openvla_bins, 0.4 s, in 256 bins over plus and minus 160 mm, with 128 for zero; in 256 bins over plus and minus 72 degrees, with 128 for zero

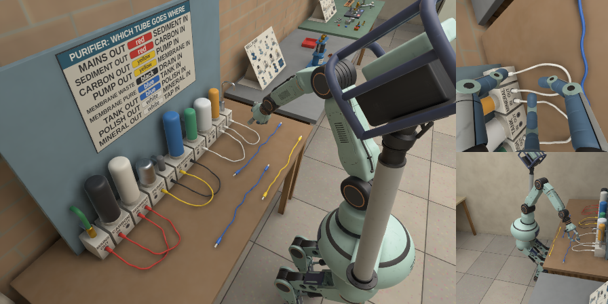R 133 -161 1416, -24 22 95, 11 97 -19, 47, tips 0 -52 146, 18 10 147, -18 10 147. Base. Camera 1766, 0 -73 -68

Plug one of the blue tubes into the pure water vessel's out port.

171 118 151 99 157 148 84 128 128 128 128 128 128 128 128 128 128 128 128
